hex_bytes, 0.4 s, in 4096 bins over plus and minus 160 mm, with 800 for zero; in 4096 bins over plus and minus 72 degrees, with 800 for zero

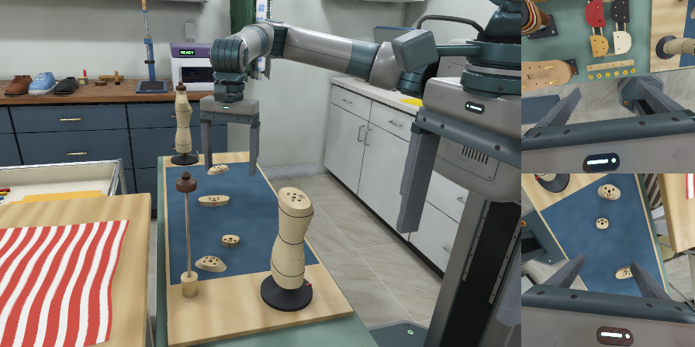R -64 336 804, 1 100 -1, -96 1 30, 104. L 197 212 290, 0 100 0, -27 0 96, 128. Base. Camera 509, 1 40 92, 100 -3 0

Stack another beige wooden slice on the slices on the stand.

49DABCB3E7FA7F960C2F87FF8057FE800800800000800800800
